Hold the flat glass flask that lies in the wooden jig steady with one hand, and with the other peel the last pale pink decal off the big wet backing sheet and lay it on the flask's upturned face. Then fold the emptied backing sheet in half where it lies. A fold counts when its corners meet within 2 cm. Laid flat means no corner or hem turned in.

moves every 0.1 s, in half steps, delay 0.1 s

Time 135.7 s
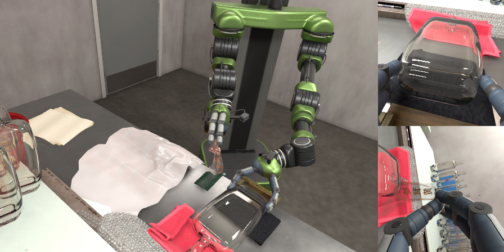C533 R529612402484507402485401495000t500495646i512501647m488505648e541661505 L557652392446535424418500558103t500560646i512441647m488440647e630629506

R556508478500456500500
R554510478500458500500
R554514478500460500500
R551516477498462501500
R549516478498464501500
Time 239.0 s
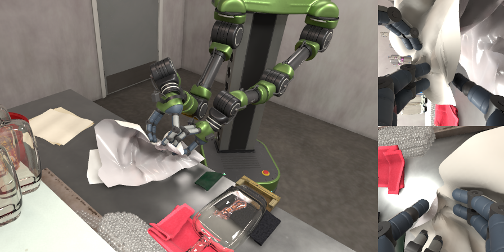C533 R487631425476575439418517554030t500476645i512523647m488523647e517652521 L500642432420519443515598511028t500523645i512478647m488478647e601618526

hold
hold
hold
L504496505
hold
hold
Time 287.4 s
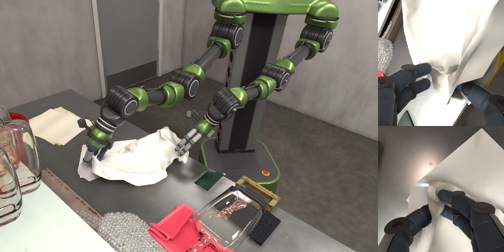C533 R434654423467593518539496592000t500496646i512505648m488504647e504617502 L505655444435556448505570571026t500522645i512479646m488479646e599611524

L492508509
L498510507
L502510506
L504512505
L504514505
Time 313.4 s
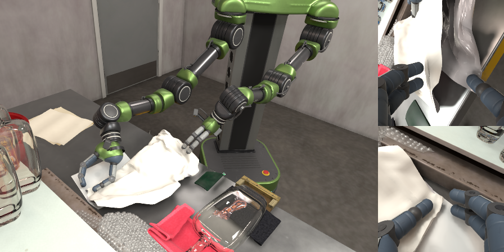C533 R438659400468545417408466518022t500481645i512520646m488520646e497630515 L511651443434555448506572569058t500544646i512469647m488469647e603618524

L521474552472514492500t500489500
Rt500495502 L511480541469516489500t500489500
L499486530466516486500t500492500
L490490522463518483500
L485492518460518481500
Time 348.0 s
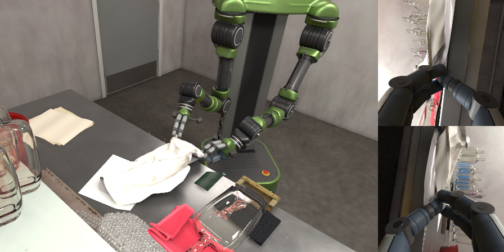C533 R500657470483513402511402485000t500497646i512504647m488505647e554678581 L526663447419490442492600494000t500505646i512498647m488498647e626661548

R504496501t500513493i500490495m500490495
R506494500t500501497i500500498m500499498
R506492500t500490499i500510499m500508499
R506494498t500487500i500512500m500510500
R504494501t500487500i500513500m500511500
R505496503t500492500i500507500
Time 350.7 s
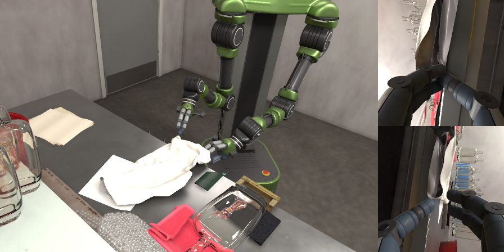C533 R503657480483514402511402484015t500483645i512516646m488516646e560677589 L526663447420490441492600494000t500505645i512497646m488497646e626661548

L503502503t500513501i500486501m500486501
L507500508t500507501i500493501m500493501
L513500513t500502500
L521498520
L529496524t500499500i500501500m500501500
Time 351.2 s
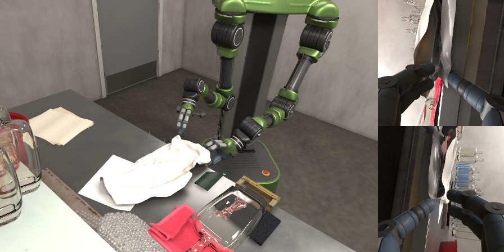C533 R503657480483514402511402484015t500483645i512516646m488516646e560677589 L528663448420490441492600494017t500518646i512484647m488484647e627662549

L535492531
L538488532
L535486531
L530486526
L520488517
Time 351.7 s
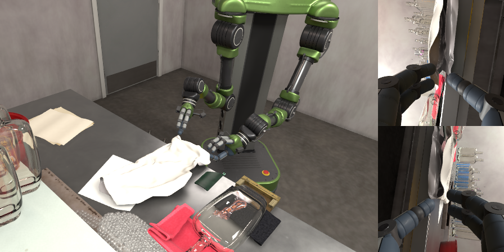C533 R503656480483514402511402484015t500483645i512516646m488516646e560677589 L534662454420490441492600494015t500517646i512485647m488485647e632666554

hold
hold
hold
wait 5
R500504500498502513500t500492500i500508500m500508500 L501500497511502509500t500507500i500493500m500493500
R499508498496506527500t500483500i500517500m500517500 L503502495523504518500t500515500i500484500m500484500
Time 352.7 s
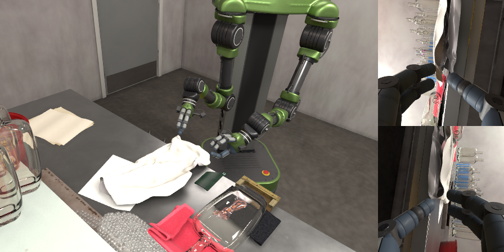C533 R503656480483514402511402484016t500483645i512516646m488516646e560677589 L536661455420490441492600494015t500517646i512485647m488485647e633667556

R501514496496508539500 L503502491531504524500t500516500i500483500m500483500
R501514496495508544500 L505502490534504527500
R501512496495508544500t500496500 L505502488536504526500
R500510494495508542500 L503502489536504526500
R499510492495506535500 L501502489533504523500
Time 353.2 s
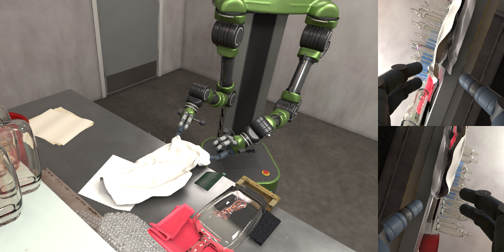C533 R503659479476506403536408486049t500467645i512532646m488532646e563675597 L536662453420490441476596516049t500533646i512467647m488467647e634666553

R499508485495504525500 L498500488525504519500
R496504482 L492498488517504513500
R496500480498502507500 L487496485
R495498478 L483496487
R494498477 L481496487
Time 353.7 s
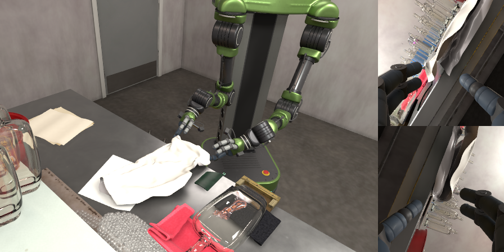C533 R502660475473500404548413487049t500466645i512533646m488533646e562675599 L535662450420490442467589530050t500534646i512467647m488467647e633664549

R494498477 L481496487
R494498477 L481496487
R494498477 L480494485
R494498477 L481494487
R495498478 L481496487
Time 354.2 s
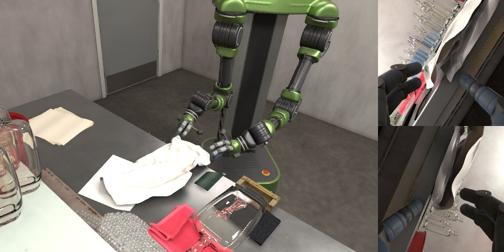C533 R501660470473499404548413487049t500466645i512533646m488533646e559676595 L531661447419490442466589530050t500534646i512467647m488467647e630661546

R495498478 L482494489
L487496492
R498498492
hold
hold
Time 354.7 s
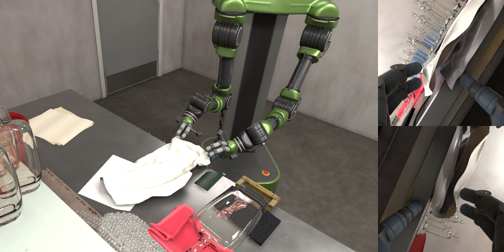C533 R500661467473500404548413487049t500466645i512533646m488533646e557677591 L528661445419490442467589530050t500534646i512467647m488467647e627658543

hold
Rt500504500i500496500m500496500 L500500500t500495500i500504500m500505500
R500500500t500505500i500495500m500495500 L499502498i500505500
L497502497t500494500i500505500m500505500
R500502500t500505500i500495500m500495500 L497502497t500494500i500505500m500506500
R500500500t500505500i500495500m500495500 Lt500494500i500505500m500506500
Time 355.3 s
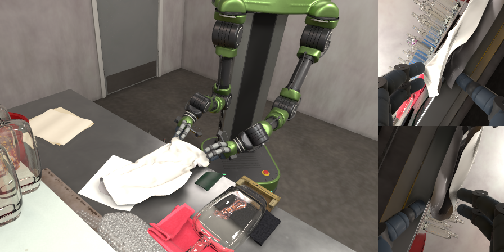C533 R499661466473500404548413487041t500470645i512529646m488529646e557677591 L527661444419490442467589530041t500529646i512471647m488471647e627658543

Rt500505500i500495500 L500500500t500494500i500505500m500506500
Rt500505500i500495500m500495500 Lt500494500i500505500m500506500
Rt500505500i500495500m500496500 Lt500494500i500505500m500506500
Rt500505500i500495500m500496500 Lt500494500i500505500m500506500
Rt500505500i500495500m500496500 Lt500494500i500505500m500506500
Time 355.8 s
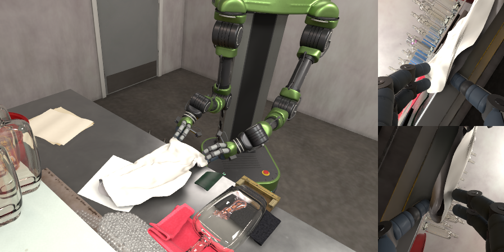C533 R499661466473500404548413487026t500478645i512522646m488522646e557677590 L527662444419490442467589530023t500519646i512479647m488480647e627658542

Rt500505500i500495500m500496500 Lt500494500i500505500m500506500
Rt500505500i500495500m500496500 Lt500494500i500505500m500506500
Rt500505500i500495500m500496500 Lt500494500i500505500m500506500
Rt500505500i500494500m500496500 Lt500494500i500505500m500506500
Rt500505500i500494499m500496500 Lt500494500i500505500m500506500
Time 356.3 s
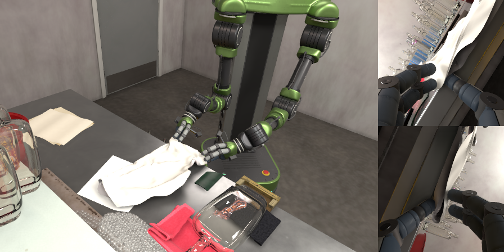C533 R499661466473500404548413487014t500485645i512517647m488516646e557677590 L527662444419490442467589530006t500511646i512486647m488489647e627658542

Rt500505500i500494499m500496500 Lt500494500i500505500m500506500
Rt500505500i500494499m500496500 Lt500494500i500506500m500506500
Rt500505500i500494500m500495500 Lt500494499i500506500m500507499
Rt500506500i500494500m500495500 Lt500497498i500507499m500508498
Rt500507499i500493499m500495500 Li500508499m500505498
Rt500502499i500492499m500494500 Lt500492497i500505498m500506497
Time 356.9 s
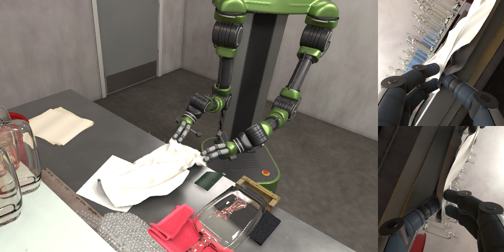C533 R499661466473500404548413487004t500491647i512511648m488511647e557677590 L527662444419490442467589530000t500508648i512490648m488493649e627658542

Ri500496498m500493499 Lt500486494i500508496m500510495
Rm500492498 Lt500480491i500512494m500514494
Rm500492498 Lt500479489i500514493m500516492
Rm500495499
Rt500508497i500494498m500494498
Rt500513494i500490496m500490495 Lt500480490
Rt500517492i500487495m500488494
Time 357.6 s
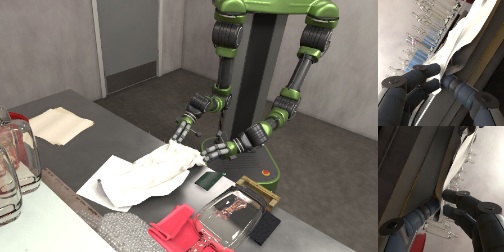C533 R499661466473499404548413487001t500490647i512510647m488507648e557677590 L527662444419490442467589530000t500507647i512491648m488493648e627658542

Rt500510494i500492496m500493495 Lt500487492i500509495m500510494
Rt500495499i500505499m500507499 Lt500503497i500496498m500496498
Rt500483500i500515500m500518500 Lt500517499i500485499m500484499
Rt500480501i500517500m500520501 Lt500520499i500483500m500481499
Ri500514500 Lt500518500
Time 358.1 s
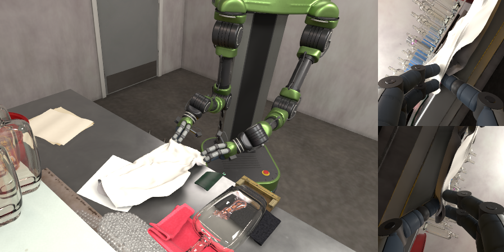C533 R499661466473500404548413487008t500487645i512513646m488512646e557677590 L527662444419490442467589530005t500511645i512488646m488489646e627658542

Rt500493500i500507500m500507500 Lt500508500m500492500
L501498502
hold
hold
hold
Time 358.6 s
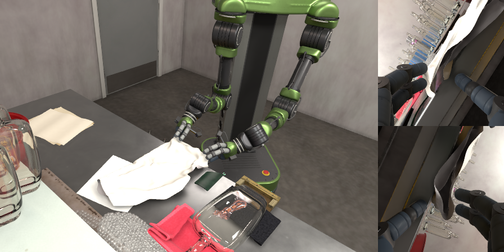C533 R499661466473500404548413487036t500472646i512526647m488526647e557677590 L527662444419490442467589530036t500527645i512474647m488474646e627658542

hold
hold
R503498510 L506498504
R506498517 L514498510
R508498525 L520500515
R509498527 L523502518
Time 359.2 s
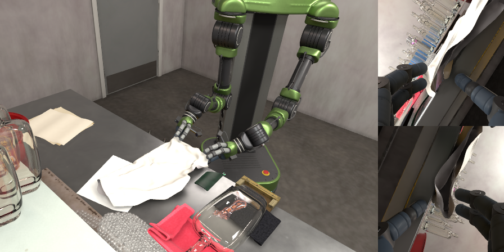C533 R500661467473500404548413487036t500472646i512526647m488526647e557677591 L528662444419490442467589530036t500527645i512474647m488474646e627658543

R509498529 L523500518
R509498529 L522500516
R509498529 L522502516
R509498529 L522500516
R509498529 L523502518
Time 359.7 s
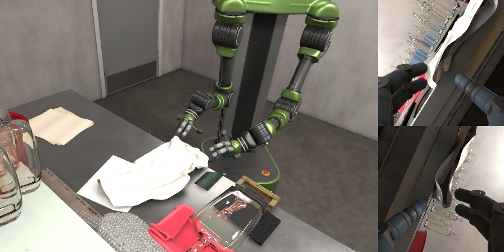C533 R501661473473500404548413487036t500472646i512526647m488526647e560676597 L532662447420490442467589530036t500527645i512474647m488474646e630661546

R509498529 L521500518
R507498521 L517500513
R504498513
hold
hold
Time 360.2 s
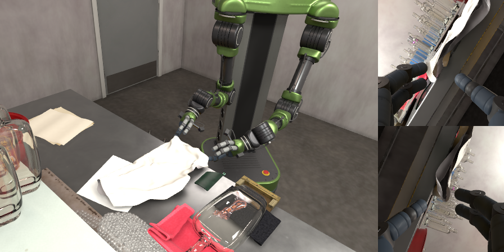C533 R502661477473500404548413487036t500472646i512526647m488526647e562674601 L535663450419490442467589530036t500527645i512474647m488474646e633664549

hold
R505496496502494487500t500505500i500495500m500495500 L501496502489502493500t500493500i500507500m500506500
R511492490506490473500 L501496502479506486500t500499500i500501500m500501500
R515488482507484462500t500505500i500495500m500495500 L498496501468510481500t500494498i500505499m500505499
R519488481507482458500t500502500i500499500m500499500 L498496501466512480500t500495500i500505500m500505500
R519488481507480458500t500507498i500495499m500495499 L498496501466512480500t500496500i500505500
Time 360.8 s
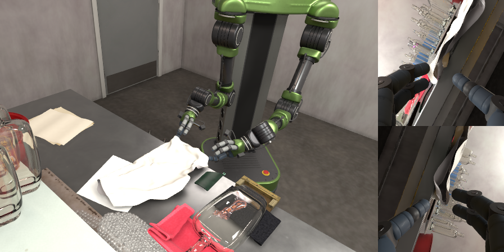C533 R504660476477504403539409487028t500477646i512522647m488522647e561675597 L535663450417489445473593523030t500524645i512477646m488477646e633664549

R519488481507480458500t500503499i500498499m500498499 L501494502466510480500t500497501i500504500
R519488481509480457500t500507497i500494498m500494498 L501494502466510480500t500500501i500501500m500501500
R517490480507482458500t500501500i500499500m500499500 L501494502467510481500t500494498i500505499m500505499
R512490479507484464500t500504499i500496499m500496499 L500496500477508487500t500497500i500503500m500503500
R508492480505486471500t500496502i500503501m500503501 L500498500487504492500t500495498i500503499m500503499
